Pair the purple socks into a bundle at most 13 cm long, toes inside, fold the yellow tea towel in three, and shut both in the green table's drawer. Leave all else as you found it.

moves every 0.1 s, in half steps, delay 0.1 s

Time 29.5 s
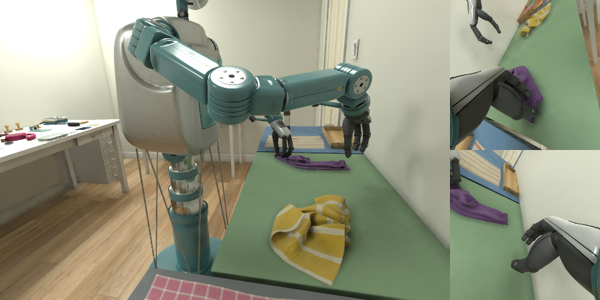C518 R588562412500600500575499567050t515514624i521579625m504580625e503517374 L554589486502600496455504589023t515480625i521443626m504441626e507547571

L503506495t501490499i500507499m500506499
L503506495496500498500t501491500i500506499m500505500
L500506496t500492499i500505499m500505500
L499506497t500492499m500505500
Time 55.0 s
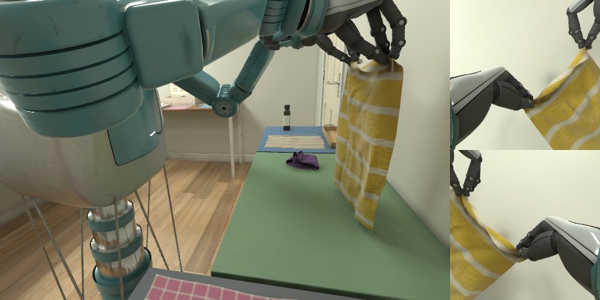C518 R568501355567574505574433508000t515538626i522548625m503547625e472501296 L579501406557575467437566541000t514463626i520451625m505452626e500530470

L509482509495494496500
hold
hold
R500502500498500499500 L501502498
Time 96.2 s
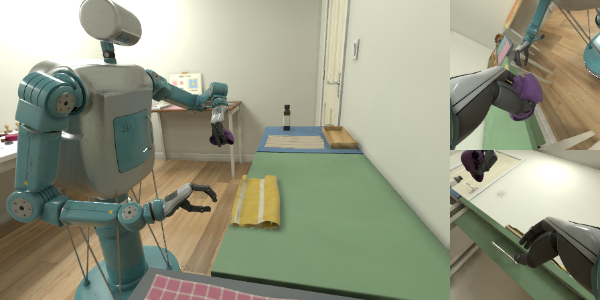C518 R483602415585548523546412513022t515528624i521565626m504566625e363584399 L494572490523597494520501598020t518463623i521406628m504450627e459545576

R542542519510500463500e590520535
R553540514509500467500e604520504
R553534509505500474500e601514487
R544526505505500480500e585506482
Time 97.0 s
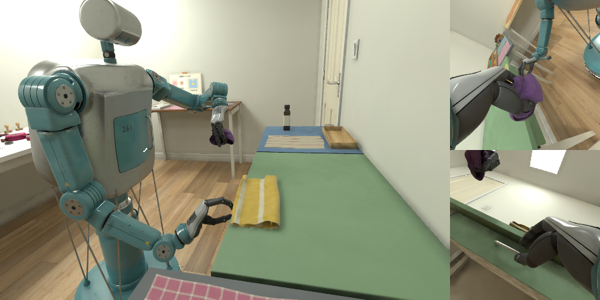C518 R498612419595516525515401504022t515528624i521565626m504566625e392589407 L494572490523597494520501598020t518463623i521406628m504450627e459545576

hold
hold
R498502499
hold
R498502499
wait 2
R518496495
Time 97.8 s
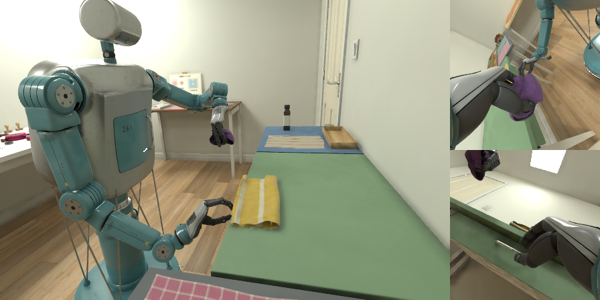C518 R497612419595516525516401504022t515528624i521565626m504566625e392589407 L494572490523597494520501598020t518463623i521406627m504450627e459545576

R535494492501500498500e533498480
R542494491
R537498491
R533498491
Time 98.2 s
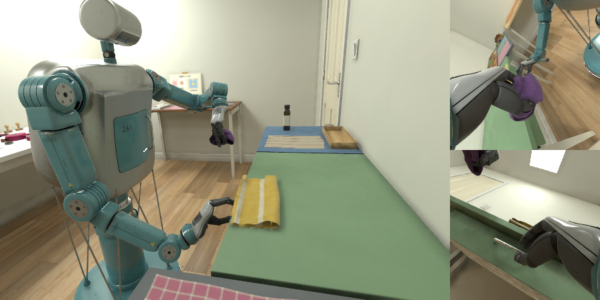C518 R503611418595515525515401504022t515528624i521565626m504566625e397588405 L494572490523597494520501598021t518463623i521406627m504450627e459545576

R530498492
hold
R507498499
hold
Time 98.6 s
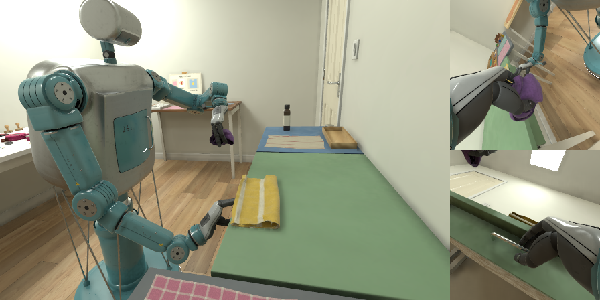C518 R508611416595515525515401504021t515528624i521565626m504564625e403587404 L494572490523597494520501598021t518463623i521406627m504450627e459545576

hold
R508498497t500506500i500494500m500497501
R512498497
R515498496t500506500i500494500m500496501
R514498498t500505500i500493500m500495500
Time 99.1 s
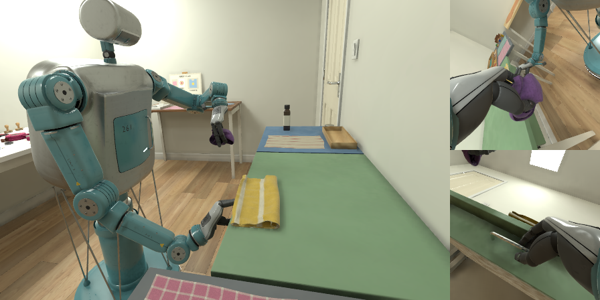C518 R509611416596515525514401504014t515532625i521561626m505560625e404587403 L494572490523597494520501598021t518463623i521405627m504450627e459545576

R515498496t500505500i500493500m499495500
R517500497t500505500m499495500
Rt500505500i500499499m499496500
R504498500t500505500
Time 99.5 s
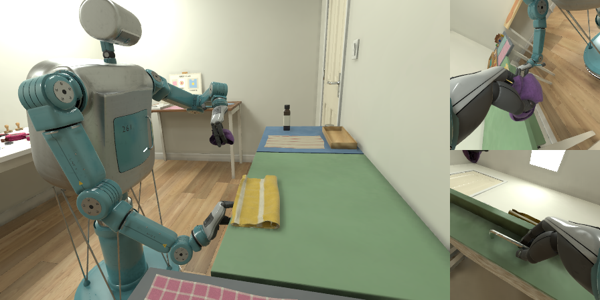C518 R511611416596515525514401504001t515538625i521555626m504553625e407586403 L494572490523597494520501598021t518463623i521405627m504450627e459545576

Rt500504499i500495499
Rt501514494i499486496m501496498
Rt503526487i498478491m501492495
Rt504529485i498478490m501491495
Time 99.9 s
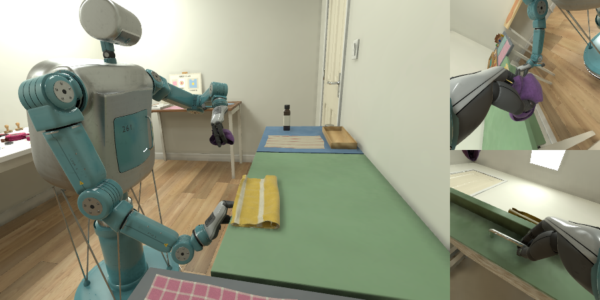C518 R512611416596515525515401504000t515542624i521552626m504550625e407586403 L494572490523597494520501598021t518463623i521405627m504450627e459545576

R490500502t505530484i497478489
R479500503t505531482i498476487m501492495
R469500505
R464500507t505532482i497476487
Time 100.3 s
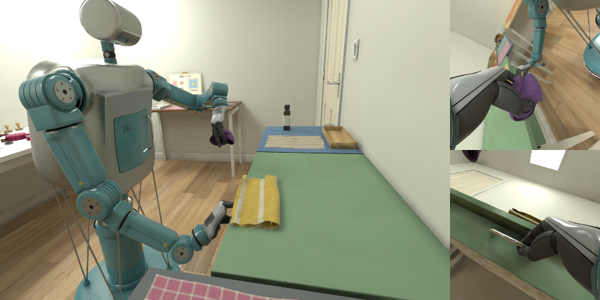C518 R511611416596515525515401504000t515544623i521551625m505547623e406587403 L494572490523597494520501598021t518463623i521405627m504450627e459545576

R453500511
R441500514m498493496
R428500518
R421500519
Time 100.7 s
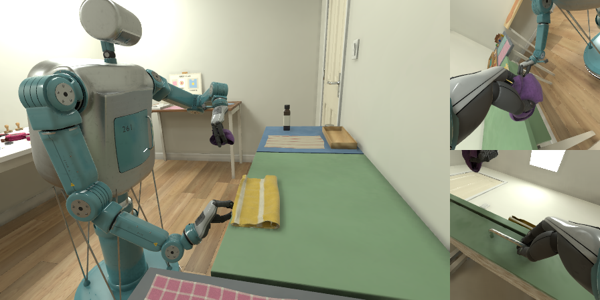C518 R503611418596516525515401504000t516543623i522550625m507547623e396588405 L494572490523597494520501598021t518463623i521405627m504450627e459545576

R418500520
R420500520e424496498
R420500520e427492482
R420500520e430488474
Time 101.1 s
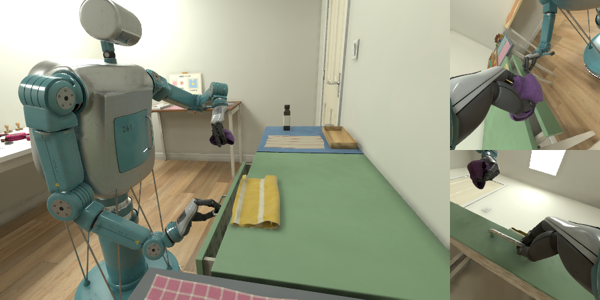C518 R488611421596516525515401504000t516543623i522550625m507547623e381588406 L494572490523597494520501598021t518463623i521405627m504450627e459545576

R418500520e435486474
R418500520e438484476
R420500520e441482480
R420500520e445480481
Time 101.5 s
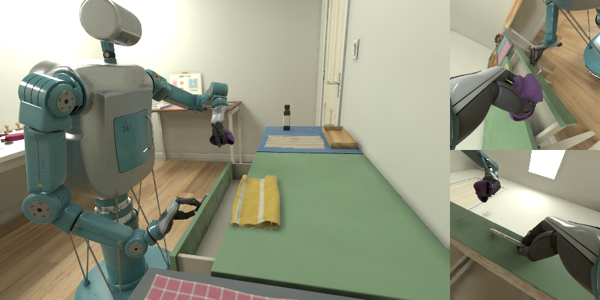C518 R473611425596516525515401504000t516543623i522550625m507547623e369586401 L494572490523597494520501598021t518463623i521405627m504450627e459545576

R418500520e446478488
R421500519
R426500517
R436500515
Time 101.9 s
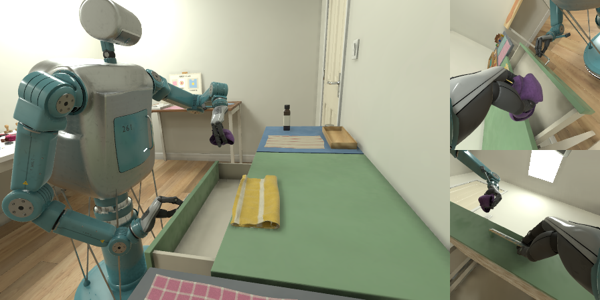C518 R458611428596516525515401504000t516543623i522550625m507547623e358582399 L494572490523597494520501598021t518463623i521405627m504450627e459545576

R458500509
hold
hold
hold
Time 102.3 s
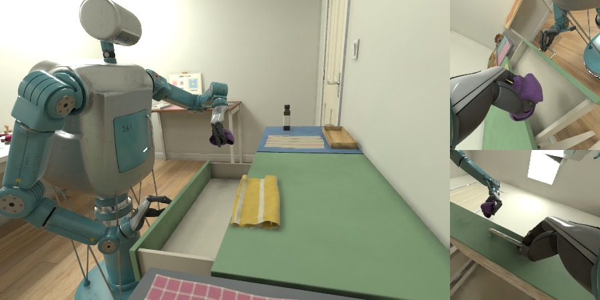C518 R450611430596515525515401504000t516543623i522550625m507547623e353580399 L494572490523597494520501598021t518463623i521405627m504450627e459545576

R500500500500500500500
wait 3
R500500500
hold
hold
Rt504531481i497478487m497494496
Rt502522488i498485492m497496497 L502504496
Rt500505497i500497499m499500500 L506516478
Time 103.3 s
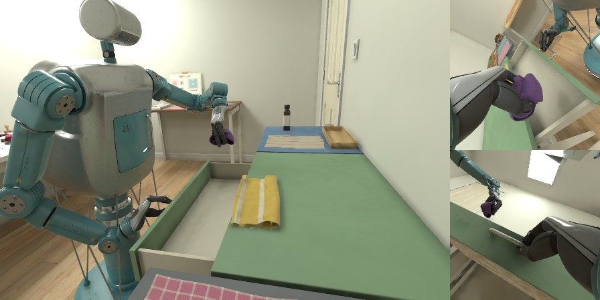C518 R450611430596515525515401504000t516544623i522550625m506547623e354580399 L494572490523597494520501598021t518463623i521405627m504450627e459545576

Rt500495500i502503501m502503501 L510530459
Rt500495500i502504501m503504501 L513544442
Rt500495500i501504501m502504501 L515554439499500497500
Rt499492500i500508500m500508502 L514560447i500499500
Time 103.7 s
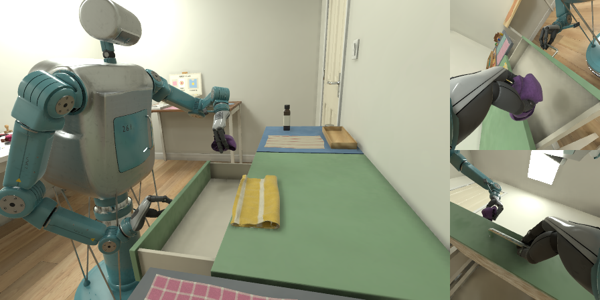C518 R450611430596515525515401504000t516541622i523553626m505548623e354580399 L496578483523597495520501598021t518463623i521405627m504450627e462550569

Rt499487501i500513500m499512502 L509562460t498494498i500501500m500507496
Rt499483501i499517500m499519502 L505564476t498493497m500508496
Rt500481501i499517500m499519501 L503564488t498491497i500503501m501508496
Ri499513500m499517501 L502564496t498497499i500498500m501506497
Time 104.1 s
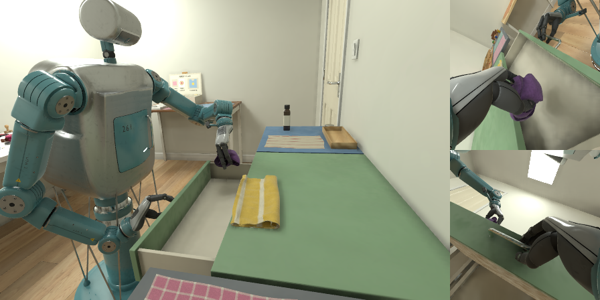C518 R450611430596515525515401504014t515531623i523562626m506558625e354580399 L498589474524597494520501598020t518463623i521405627m503450627e462558561

Rm498512500 L501566498t498498500
Rm498509500 L498566499i500497499
Ri500500499m499507500 L500564500t498497499
Rt500500501m499506501 L500558500
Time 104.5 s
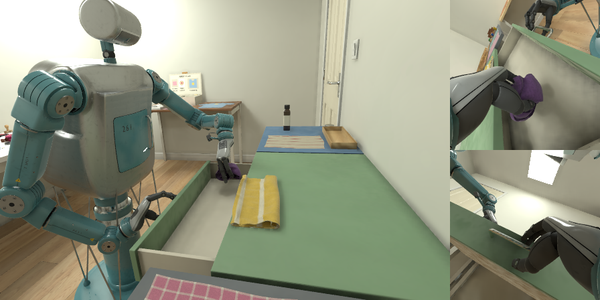C518 R450611430596515525515401504046t515516624i522578626m504576625e353580399 L499605473524597494520501598021t518464624i521405627m503450627e459562560

Rt501501501m500505501 L500550500
L500528500
hold
hold
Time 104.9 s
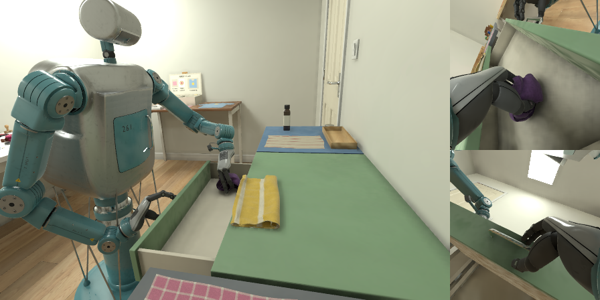C518 R450611430596515525515401504046t515516624i522577625m504578624e353580399 L499615473524597494520501598020t518464623i521407628m503451627e456565559

Rm500504502
hold
R496498498t500496500i500504500m500508502 Lt498498499m501505497
R477498494t500493500i500507500m499512501 Lt498505500i500499499m501494499
R453492487499498502500m499511500 Lt497518501i501502499m500476501
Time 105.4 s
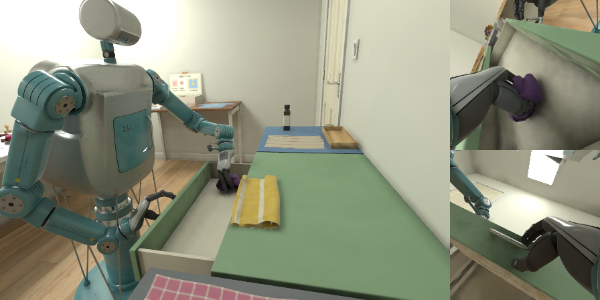C518 R449611430596515525515401504051t515515625i522579625m504582626e353579399 L499615473524597494520501598020t518464623i521407628m503451627e456565559

R444470474497498507500m500502499 Lt497525501i501507498m500468500
R451444462496500514500m501497499 Lt498522500m501475499
R468424454497500516500m501495500 Lt500513500i500503497m501485498
R491414452495500520500m500497500 Li500501498
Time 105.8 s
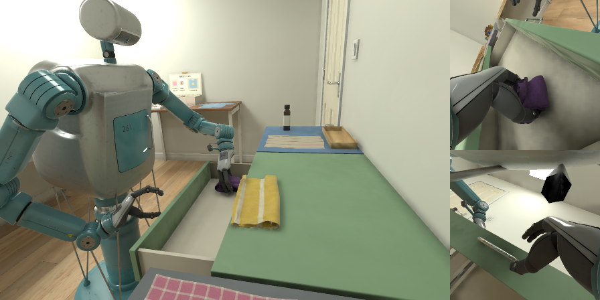C518 R439603424594523525522403506061t515509624i522584625m504587625e342571394 L499615473524597494520501598054t515487624i521415627m504420626e456565559

R522420448494500522500
R550432448494500523500
R571450451494502523500 Lm500499500
R583462454494502523500
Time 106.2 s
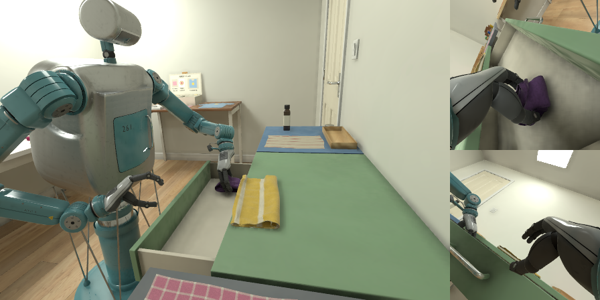C518 R445589413589539524538408511060t515509624i522584625m504585625e333559383 L499615473524597494520501598060t515491624i521416625m504416626e456565559

R589468455494502523500
R590468453494500523500 L500496500
R591470451495502524500 L500474500
R590472453495504526500 L502448501
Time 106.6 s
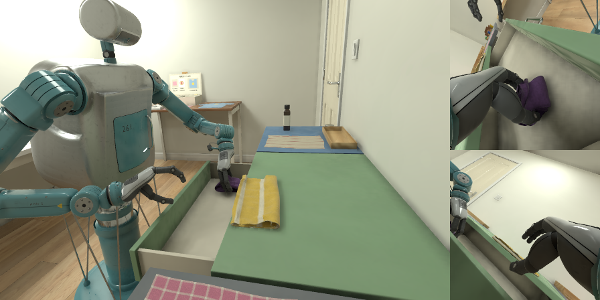C518 R463582404580555522553417515060t515509624i522584625m504585625e342563373 L498614473524597494520501598060t515491624i521416625m504416625e456565559

R584478455495510531500 L503424499
R577484458494514532500 L503408497
R569490461496516533500 L508402488
R562492465496516533500 L514402475
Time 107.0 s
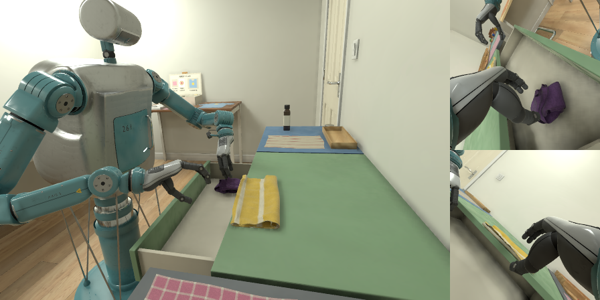C518 R478579396569570516569429514060t515509624i522584625m504585625e359570364 L499600473524597494520501598060t515491624i521416625m504416625e460561560

R560494466496518533500 L519408463499498502500
R557496467496518533500 L525420454497492501500
R556496469496516533500 L523444451493480501500
R552494469497516531500 L515468452490470502500
